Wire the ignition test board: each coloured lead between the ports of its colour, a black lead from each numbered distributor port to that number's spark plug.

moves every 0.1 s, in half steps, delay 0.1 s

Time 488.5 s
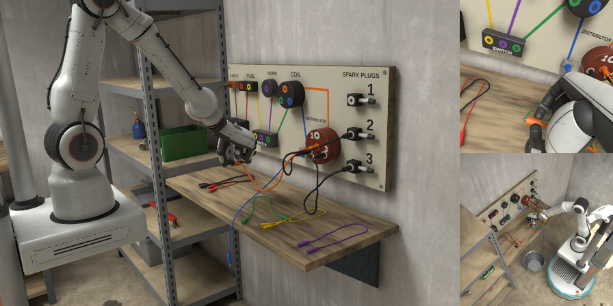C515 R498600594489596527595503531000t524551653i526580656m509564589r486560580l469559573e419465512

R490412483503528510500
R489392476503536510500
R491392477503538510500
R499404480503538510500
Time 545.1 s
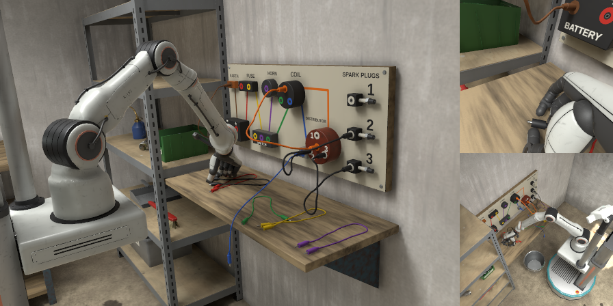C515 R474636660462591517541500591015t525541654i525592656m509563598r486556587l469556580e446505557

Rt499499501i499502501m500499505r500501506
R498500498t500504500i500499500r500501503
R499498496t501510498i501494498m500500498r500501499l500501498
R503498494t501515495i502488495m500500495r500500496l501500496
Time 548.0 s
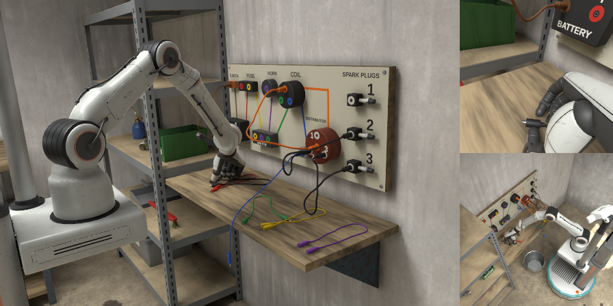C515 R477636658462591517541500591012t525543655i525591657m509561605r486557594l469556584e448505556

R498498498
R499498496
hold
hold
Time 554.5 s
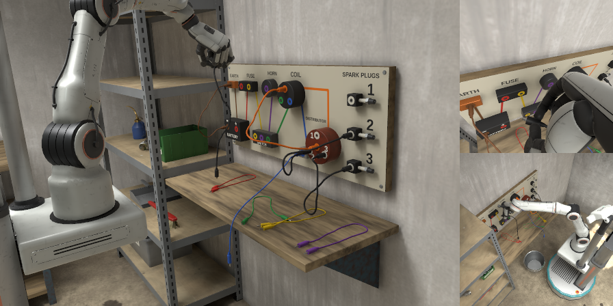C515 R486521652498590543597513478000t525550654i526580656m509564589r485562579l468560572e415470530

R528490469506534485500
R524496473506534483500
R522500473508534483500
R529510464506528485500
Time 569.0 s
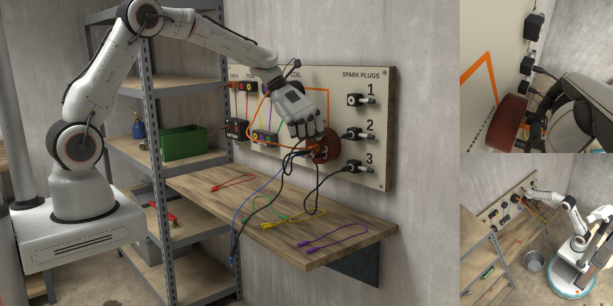C515 R559577574522593530547517413001t525550654i526581656m509565589r485562579l468560572e444479525

R506498501t502516492i503483490
R506498503t503519491i503481488
Rt504521490i505479487
Rt505523488i505477485
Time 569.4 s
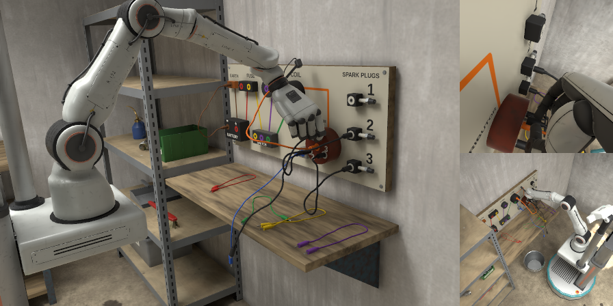C515 R560577574522593530547517413000t524551653i526580656m509565589r485562579l468560572e444479525

hold
hold
hold
hold
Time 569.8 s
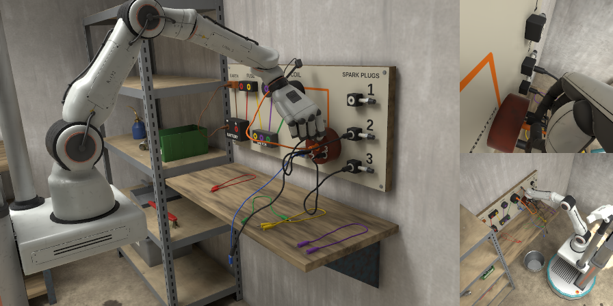C515 R560577575522593530547517413000t524551653i526580656m509565589r485562579l468560572e444479525

hold
hold
R502498500500502500500
R502498500500504500500
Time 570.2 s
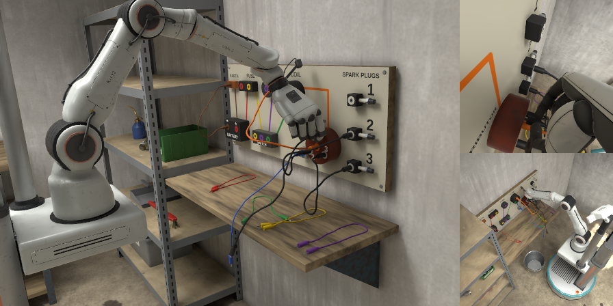C515 R560577575522593530547517413000t524551653i526580656m509565589r485562579l468560572e444479525

R504498503500504500500
R507498505500504500500
R511498506
R511498506
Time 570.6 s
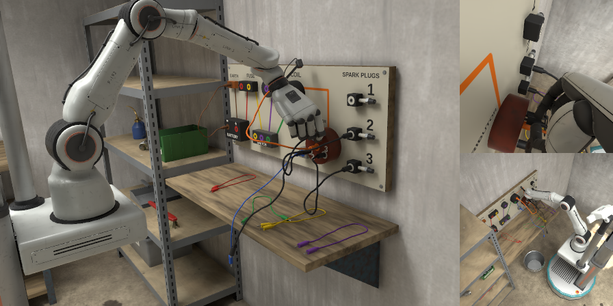C515 R560577575523593529544517412000t523551653i526580656m509565589r485562579l468560572e445480527

R513498506
R511498506
R513498506
R515498506
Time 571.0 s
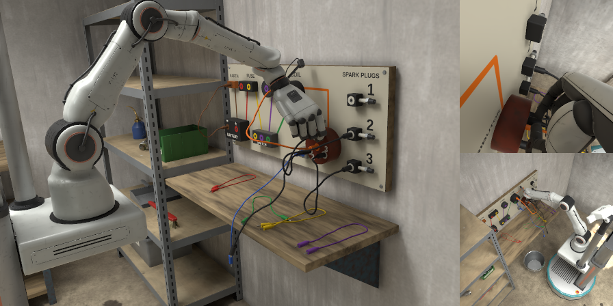C515 R561577576523593529543517412000t523551653i526580656m509565589r485562579l468560572e446481527

hold
R513498506
hold
hold
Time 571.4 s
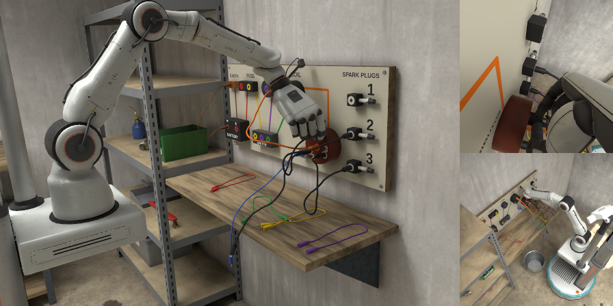C515 R561577576523593530543517412000t522551653i526580655m509565589r485562579l468560572e446481527

R508498503t503512495i502488494
R506500501t501500500i500499500
R502500498t500499500i500501500
R500500498t501498500i500501500
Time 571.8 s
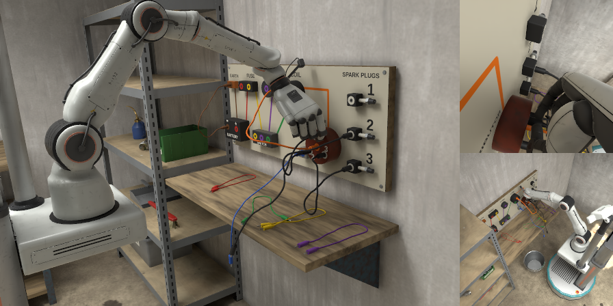C515 R561577576523593530544517412001t521551653i526581656m509565589r485562579l468560572e446481527

R499502496i500501500
Rt501498500i500502500
Rt501491501i499510500m500498506r500497504l501498505
R497498496t501485503i498515500m500499508r500498504l500499505
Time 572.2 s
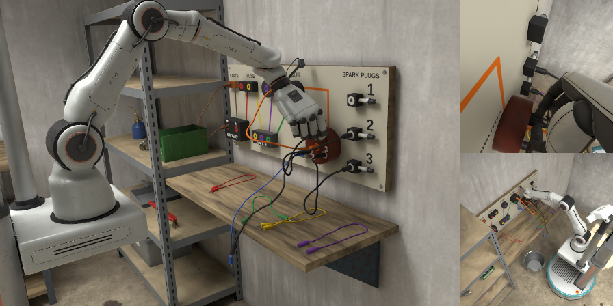C515 R561577576523593530544517412004t522548653i526583656m509565589r485562579l468560572e446481527

R485486488t501488501i498511500m500499508r500497509l501498505
R473472476500502502500t501496500i499504500m499500509r500499504l501498506
R460464466503508504500t501502499m499499508r501496506l501499504
R451468459507516509500m500499507r501498505l500500504
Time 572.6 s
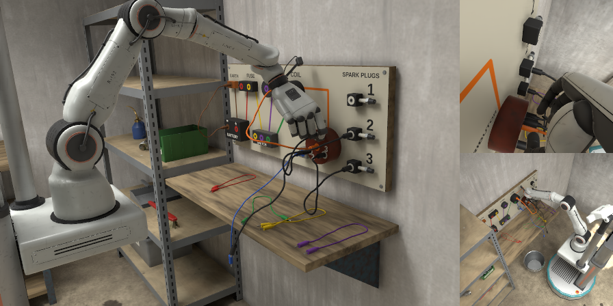C515 R559575574523593529544517412023t523535655i524596656m509563598r485558587l469557578e443479525

R449480459508524515500m500500503l501500502
R452490463510530519500m500500502r500500503l501500502
R454496466511530520500r499501502
R452498463511530520500r499501502l500499502
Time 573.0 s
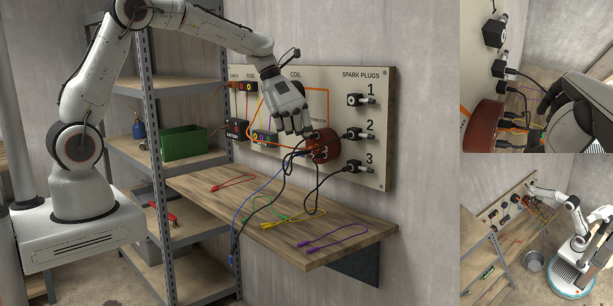C515 R548570566519593532527526407020t524538654i524596656m509562605r486556592l469557582e438474520

R452500463511532520500
R452502463511532522500
R452500463511530520500l501499501
R450500463511530520500
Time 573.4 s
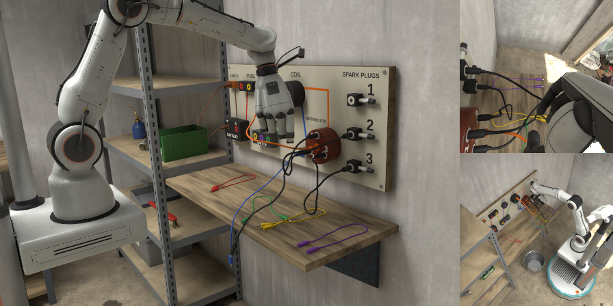C515 R538569559515592536500536407020t524538654i524596656m509562605r486557594l469556584e436472516

R452504463511532520500
R456508466511530520500
R456516466511530522500
R460520468511530520500
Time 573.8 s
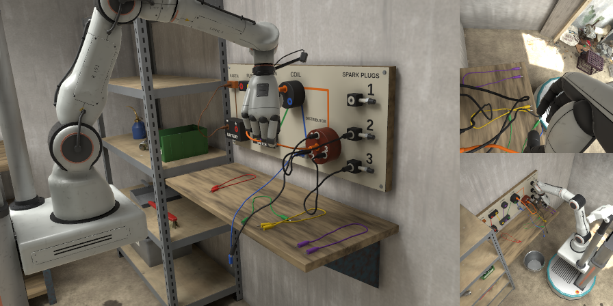C515 R528570552512591541474542413020t524538654i524596656m509562605r486557594l470555585e434470512

R464530471511530520500
R467536473511530520500
R467542473511532520500
R469544474513530520500
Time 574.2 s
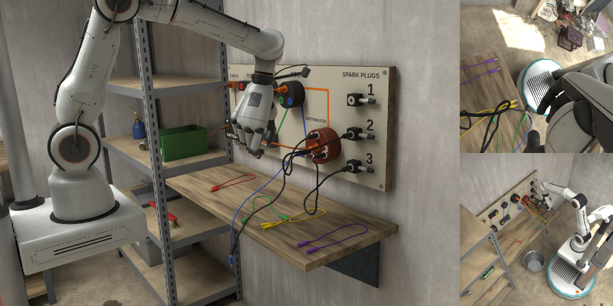C515 R520576547509588546449544426020t524538654i524596656m509562605r486557594l470555585e434470509

R469546474513530520500
R471548474512530518500
R471546476512530518500
R469548474511530520500
